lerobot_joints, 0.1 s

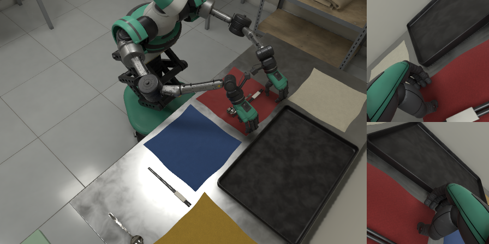R joints 100 27 -67 72 51 -74 41, 749 -124 26, 3 0 -100, 100 1 3, 39, tips 16 20 124, 21 74 125, 4 73 125, -12 74 121, -27 75 109. L joints 95 21 -59 70 42 -77 40, 748 93 16, 3 -1 -100, -100 1 -3, 37, tips 15 -21 124, 21 -73 125, 4 -73 125, -13 -73 122, -28 -75 109. Torso joints 91. Base. Camera 1022 -824 1042, -39 42 -82, 73 68 0
{"right_j1.pos": 100.3, "right_j2.pos": 27.0, "right_j3.pos": -67.3, "right_j4.pos": 71.7, "right_j5.pos": 50.5, "right_j6.pos": -74.3, "right_j7.pos": 41.3, "right_grip.pos": 41, "right_thumb_x.pos": 15.6, "right_thumb_y.pos": 19.7, "right_thumb_z.pos": 124.5, "right_index_x.pos": 21.2, "right_index_y.pos": 74.4, "right_index_z.pos": 125.1, "right_middle_x.pos": 4.4, "right_middle_y.pos": 73.5, "right_middle_z.pos": 125.4, "right_ring_x.pos": -12.3, "right_ring_y.pos": 73.6, "right_ring_z.pos": 121.3, "right_little_x.pos": -27.5, "right_little_y.pos": 75.5, "right_little_z.pos": 109.3, "left_j1.pos": 94.6, "left_j2.pos": 21.0, "left_j3.pos": -59.3, "left_j4.pos": 70.4, "left_j5.pos": 42.4, "left_j6.pos": -77.2, "left_j7.pos": 40.2, "left_grip.pos": 39, "left_thumb_x.pos": 14.8, "left_thumb_y.pos": -20.8, "left_thumb_z.pos": 124.2, "left_index_x.pos": 20.6, "left_index_y.pos": -72.6, "left_index_z.pos": 125.0, "left_middle_x.pos": 3.9, "left_middle_y.pos": -73.1, "left_middle_z.pos": 125.2, "left_ring_x.pos": -12.6, "left_ring_y.pos": -73.2, "left_ring_z.pos": 121.8, "left_little_x.pos": -27.9, "left_little_y.pos": -75.0, "left_little_z.pos": 109.2, "t1.pos": 91.2, "forward.pos": 0.0, "left.pos": 0.0, "turn_left.pos": 0.0}

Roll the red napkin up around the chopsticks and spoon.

{"right_j1.pos": 99.7, "right_j2.pos": 27.1, "right_j3.pos": -67.5, "right_j4.pos": 72.1, "right_j5.pos": 50.2, "right_j6.pos": -73.9, "right_j7.pos": 41.6, "right_grip.pos": 38, "right_thumb_x.pos": 14.5, "right_thumb_y.pos": 20.9, "right_thumb_z.pos": 124.8, "right_index_x.pos": 21.1, "right_index_y.pos": 72.4, "right_index_z.pos": 125.1, "right_middle_x.pos": 4.3, "right_middle_y.pos": 72.1, "right_middle_z.pos": 125.0, "right_ring_x.pos": -12.3, "right_ring_y.pos": 73.4, "right_ring_z.pos": 121.3, "right_little_x.pos": -27.4, "right_little_y.pos": 75.9, "right_little_z.pos": 109.3, "left_j1.pos": 94.6, "left_j2.pos": 21.1, "left_j3.pos": -59.3, "left_j4.pos": 70.4, "left_j5.pos": 42.4, "left_j6.pos": -77.2, "left_j7.pos": 40.2, "left_grip.pos": 38, "left_thumb_x.pos": 15.0, "left_thumb_y.pos": -20.9, "left_thumb_z.pos": 124.3, "left_index_x.pos": 20.5, "left_index_y.pos": -72.7, "left_index_z.pos": 125.0, "left_middle_x.pos": 4.0, "left_middle_y.pos": -72.8, "left_middle_z.pos": 125.2, "left_ring_x.pos": -12.5, "left_ring_y.pos": -73.1, "left_ring_z.pos": 121.8, "left_little_x.pos": -27.8, "left_little_y.pos": -74.3, "left_little_z.pos": 109.1, "t1.pos": 91.2, "forward.pos": 0.0, "left.pos": 0.1, "turn_left.pos": 0.0}
